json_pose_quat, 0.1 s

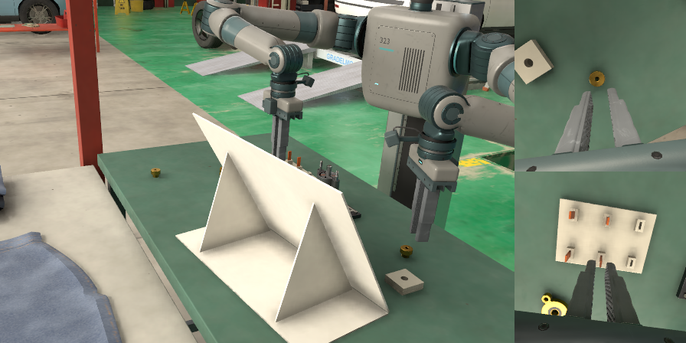R 539 -97 59, 0 0 -100, 32 95 0, 15. L 635 366 57, 0 0 -100, -66 -75 0, 22. Camera 1553 751 564, -68 -62 -39, -69 73 5
{"right": {"position": [0.539, -0.097, 0.059], "rotation": [0.000, -0.161, -0.987, 0.002], "gripper": 0.015}, "left": {"position": [0.635, 0.366, 0.057], "rotation": [0.002, 0.935, -0.354, -0.001], "gripper": 0.022}}

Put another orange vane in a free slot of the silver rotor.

{"right": {"position": [0.539, -0.097, 0.052], "rotation": [-0.001, -0.162, -0.987, 0.001]}}
